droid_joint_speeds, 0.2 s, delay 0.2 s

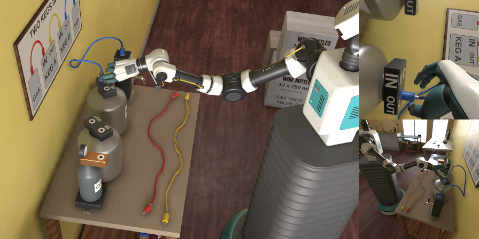R joints 44 21 69 13 -40 -59, 718 -476 1038, 57 -65 -50, 81 57 17, 37, tips 15 21 124, 24 73 125, 6 73 125, -10 40 63, -22 40 58. Torso joints 360. Base. Camera 918 954 2163, -25 -68 -69, -96 28 7

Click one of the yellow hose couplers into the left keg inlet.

[-0.56, 0.13, 0.89, -0.38, -0.57, 0.94, 0.62, 0.000, 0.000, 0.000, 0.000, 0.000, 0.000, 0.000, 0.000, 0.000, 0.000, 0.000, 0.005, 0.004, -0.006, 0.006, 0.000, 0.000, 0.000, 0.00]
